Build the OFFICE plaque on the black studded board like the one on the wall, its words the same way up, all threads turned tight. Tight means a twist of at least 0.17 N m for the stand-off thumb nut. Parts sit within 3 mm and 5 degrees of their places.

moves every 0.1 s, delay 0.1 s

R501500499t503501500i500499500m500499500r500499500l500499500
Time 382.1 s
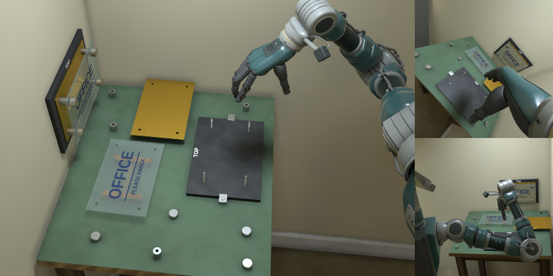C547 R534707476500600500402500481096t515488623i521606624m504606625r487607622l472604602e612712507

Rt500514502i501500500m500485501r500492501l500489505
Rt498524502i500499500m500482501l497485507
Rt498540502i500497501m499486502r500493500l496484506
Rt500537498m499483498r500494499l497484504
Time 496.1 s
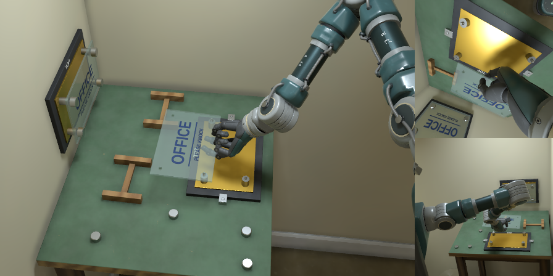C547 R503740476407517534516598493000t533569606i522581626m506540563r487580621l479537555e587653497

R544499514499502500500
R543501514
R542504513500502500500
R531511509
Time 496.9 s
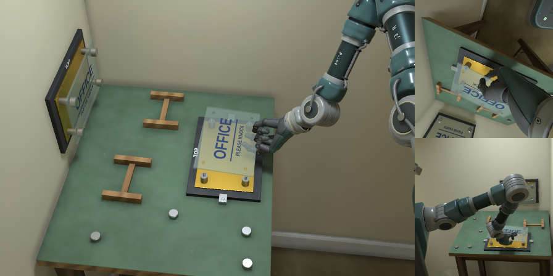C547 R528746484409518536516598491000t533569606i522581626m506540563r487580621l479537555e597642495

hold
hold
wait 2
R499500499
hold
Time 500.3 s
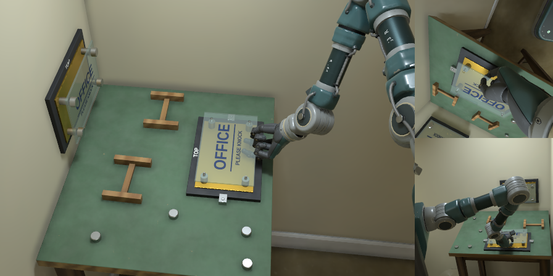C547 R527751483409523534525597502000t531571605i522583626m505541565r487584621l479537555e592647496

hold
R500499500498500498500
R499499501496500496500
hold
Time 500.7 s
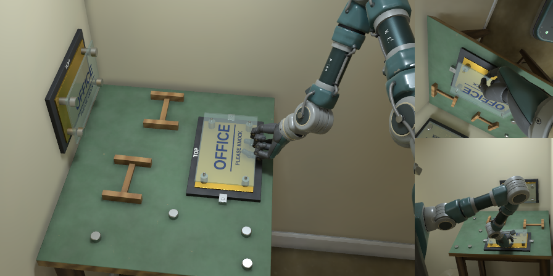C547 R527751483409525534527596500000t531571605i522583626m505541565r487584621l479537555e592647496

Rm501499498
Rm501498497
Rm502497496
Rm501498498
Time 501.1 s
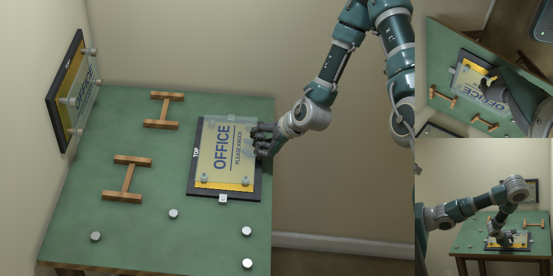C547 R527751484410527533528596499000t531570605i522582626m506540563r487584621l479537555e592645496

Rt493492508i500508500m500500501r500508500
Rt484469518i500514499r500510500
Rt484464519i500517498m499501502
Rt488465513i500517497m499501501r500504500
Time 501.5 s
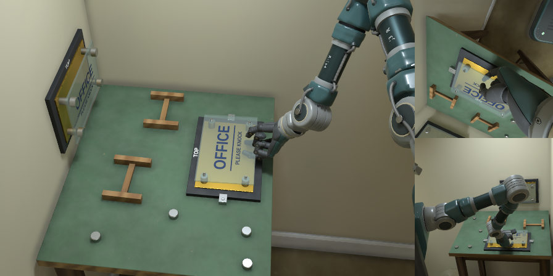C547 R527751484410527533528596499000t521553618i522592625m506539563r487591621l479537555e592645496

Rt496489504r500503500
Rt500503500i500501501r500505500
R501501499t501509498i501493502r500502500
Rt501507498i501492502
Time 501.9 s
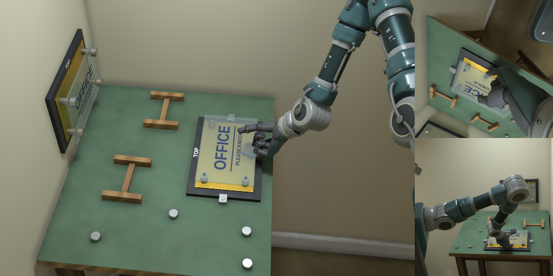C547 R527751484410527533528596499019t514536625i522600625m505540564r488594622l479537555e592645496

Rr500501500
Ri500496501
Ri500497501r500503499
Ri500496501r499505499
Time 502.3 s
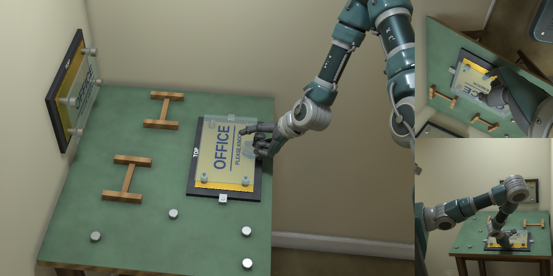C547 R527751484410527533528596499011t515541624i523593626m505540564r488593622l479537555e592645496

Ri500496501r499506499
Ri500495501r499507499
Rr499508498
Rr500508498
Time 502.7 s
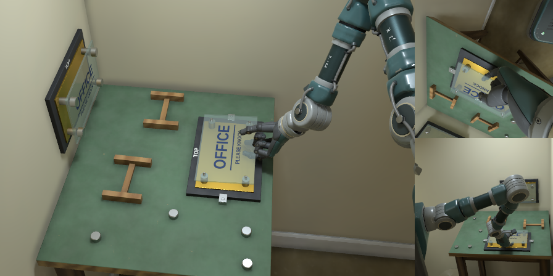C547 R527751484410527533528596499009t515541624i523590627m505540564r487593622l479537555e592645496

R500500499500501500500r500508498
R504501500496502501500r500508499
R508502502492502503500
R512502502493502501500r500507500
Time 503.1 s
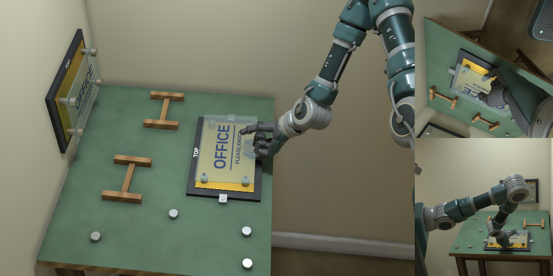C547 R527751484410528534527596494008t515541624i523589627m505540564r488595621l479537555e593645496

R515502499496501498500r500505500
R516503498498500495500r500503500
R516505498497500493500r500500499
R512500499497500492500r500499499
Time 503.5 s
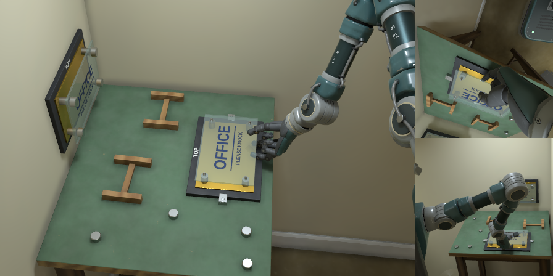C547 R533752484411532533530595488008t515541624i523588628m505540564r488595622l479537555e595641495

R508494499498500492500r500500498
R503483500498500491500t501502500r500499499
R500475500496500490500t502505499r500499500
R496471500496500490500t502506498r500500501
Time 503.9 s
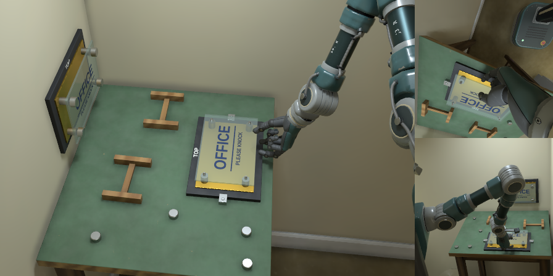C547 R536749485416544532541590484007t515542624i523588628m505540564r488594620l479537555e594633492

R493473499497499490500t502505498
R494483498498499493500t501503498e479472475
R496493498t501502499e492490490
Re501501501
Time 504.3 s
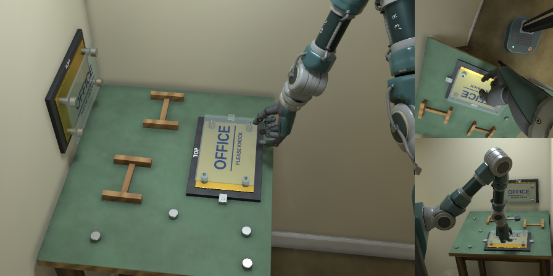C547 R534741484422556529552583480001t517548621i523588628m505540564r488594621l479537555e585616479

R502499501
hold
Rt499491502i501489499m500497509r500485498l500502505
Rt498470503i501490498m500511546r501450473
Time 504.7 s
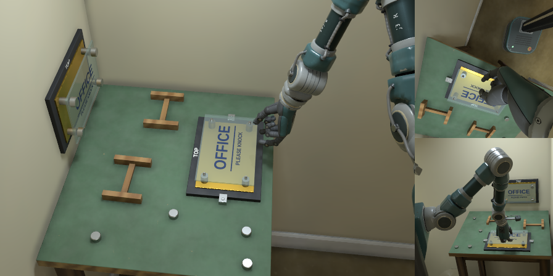C547 R534740485422555529552583480000t517548621i523587628m505540564r488593621l479537555e585616479

Rt499470503i501498498m501541559r502450446
Rt499468502i500510499m501549546
Rt499474500i500515499m501539517r501493476
Rt499477500i500514500m500526503r501500497
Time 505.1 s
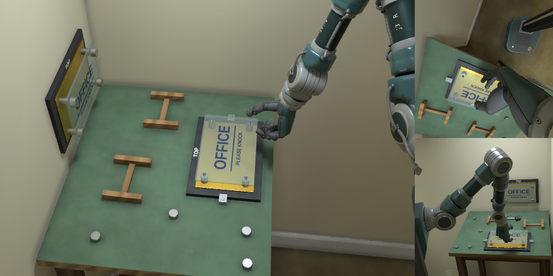C547 R534740485422555529552583480054t516513625i524586626m506578624r489540570l478539559e585616479

Rt500482499i500516499m500520500r501500498
Rt500489499i500512499m500517500r500501496
Rt500492498m500511500
Ri500503499
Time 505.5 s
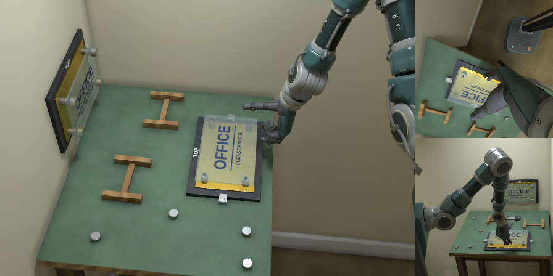C547 R534740485422555529552583480096t515491624i524604625m506603625r490540567l478539560e585616479

Ri500501500
hold
hold
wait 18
Re507505506
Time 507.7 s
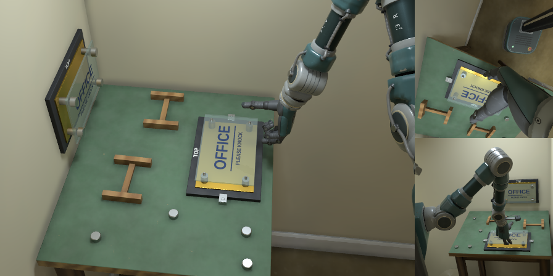C547 R534740485422555529552583480096t515488623i524606624m506606626r490540566l478539560e585616479

Re513508509
Re516509511
Re516510510
Re517511510
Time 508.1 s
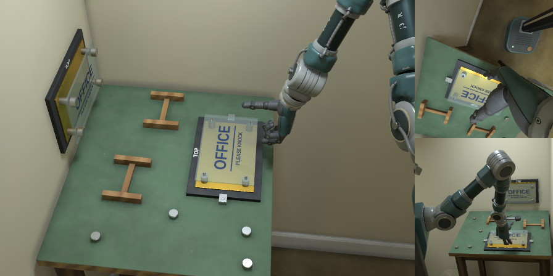C547 R534740485422555529552583480096t515488623i524606624m506606626r490540566l478539560e590618482

R501500499e518512511
R495496495500501500500t500510502i500492501m500494500e511508507
R485490488499501500500t500516501i500487501m500489500e497501500
R471488477497505502500t500515501i500487501m500489500e486503501
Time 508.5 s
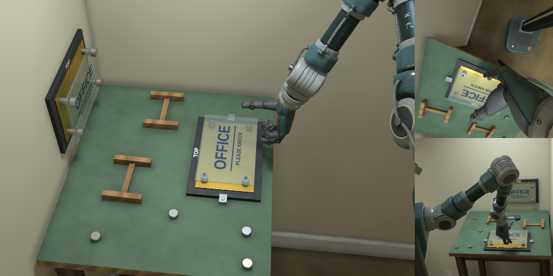C547 R533739484422555529552583480094t515493624i524600625m506603625r490540566l478539560e596622485

R459492468494511504500t500510500i500489500m500489500e481520511
R452498462490518506500t500511500i500489500m500488500e479540520
R449500461488522507500t500506500i500490500m500488500e479555524
R450499461485525507500t500505500i500496500m500494500e478566522
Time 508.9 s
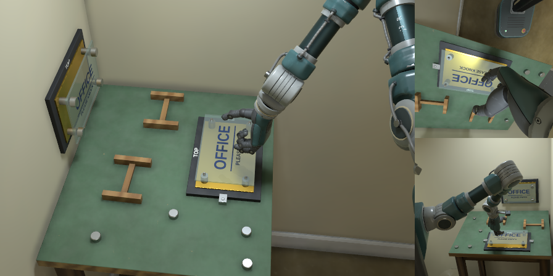C547 R516737472425554538542583463062t515509625i524585626m506588626r490540566l478539560e590629489

R450498461483526507500t500503500i500497500m500495500e478578519
R451498461481527506500t500504500m500498500
R453498463480527506500t501513499i499493500m500493499r500500497l501500498
R454498465479527505500t500501500i500499500m500499500r500500499l501500500
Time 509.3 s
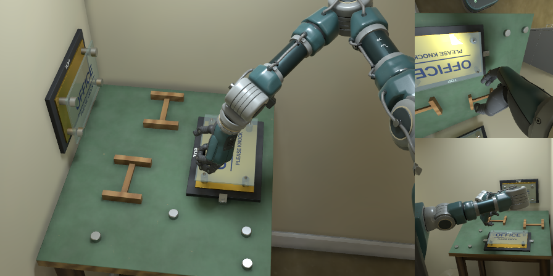C547 R495736458437559550515573433053t515514625i524581626m506582626r490540566l478539559e581661497

R455498465478526503500
R456498465477526501500r500500501l500500501
R456497466477526500500t500497500r500500501
R456497467477526499500
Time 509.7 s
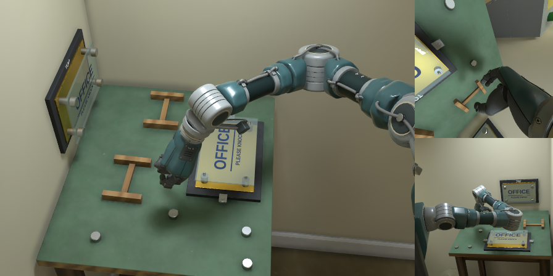C547 R476736444455573551483549414051t515514625i524580626m506581626r490540566l479539559e567697488

R456498467476525497500
R454498468476524495500
R452498467475524494500
R451501466476523493500
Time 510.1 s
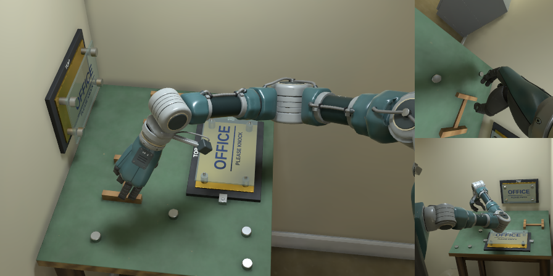C547 R458736431475590535454521414052t515513625i524580626m506581626r490540566l479539559e551709471

R451508466477521491500
R457520471480519491500
R467534478483516492500
R479539487488512494500
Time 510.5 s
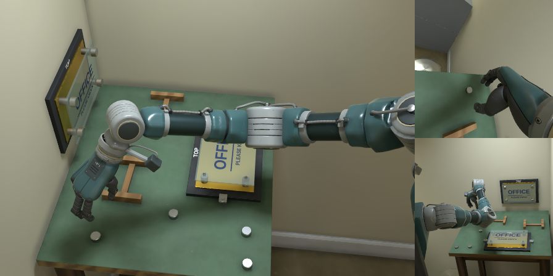C547 R439741417495599510432504427052t515513625i524580626m506581626r490540566l479539559e535710451

R490534495493507497500
R497522499497503500500
R501511501
hold
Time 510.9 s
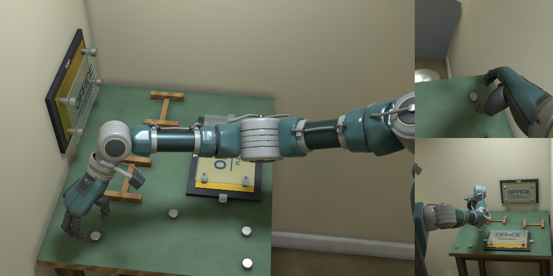C547 R434753414500600500426500433052t515513625i524580626m506581626r490540566l479539559e532711443

hold
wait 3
R503499499
hold
hold
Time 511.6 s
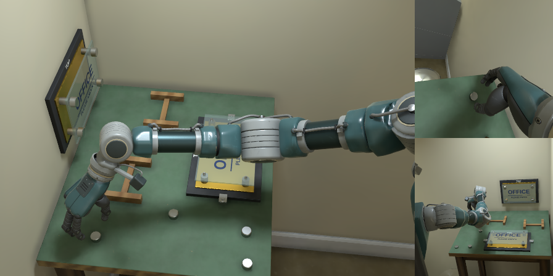C547 R435754415500600500426500433052t515513625i524580626m506581626r490540566l479539559e532712443

hold
R502505500t500506500i500495500m500495500
R502512500500501499500
R502518500i500495500m500495500
R502518499t500504500i500494500m500495500
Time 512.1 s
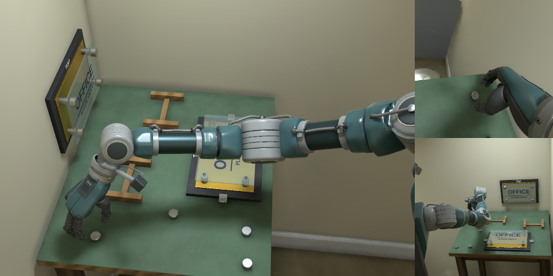C547 R435756415500600500425500433045t515517625i524576626m506577626r490540566l479539559e533713443

R502516499t500504500i500494500m500495500
R502513500t500504500i500494500m500495500
R502509500t500505500i500494500m500495500
R502505499t500505500i500494500m500495500
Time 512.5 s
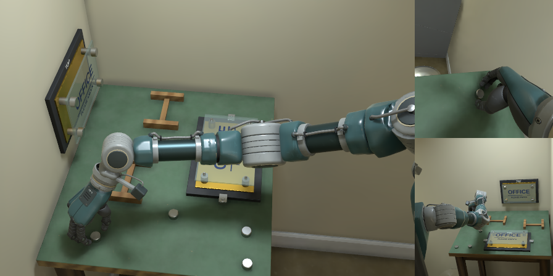C547 R435763415501600500425500434034t515522625i524569626m506571626r490540566l479539559e533714441

R501501499t500505500i500494500m500495500
Rt500505500i500494500m500495500
Rt500505500i500494500m500495500
Rt500501500i500498500m500495500
